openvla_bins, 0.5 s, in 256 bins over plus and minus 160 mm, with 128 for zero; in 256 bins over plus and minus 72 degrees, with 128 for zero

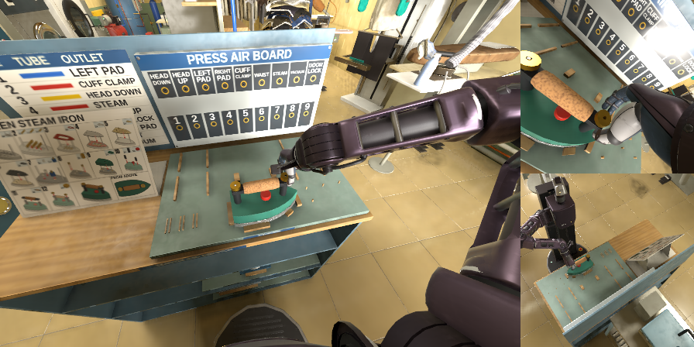R 72 7 481, 0 68 73, -21 -72 67, 37, tips 13 15 105, 20 64 106, 5 64 105, -9 34 55, -18 33 50. Base. Head -6 47. Camera 519, 0 -68 -73

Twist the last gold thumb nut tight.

129 137 121 128 128 128 116 128 128 128 128 128 128 128 128 128 128 128 128 128 128 128 128 128 128 128 128
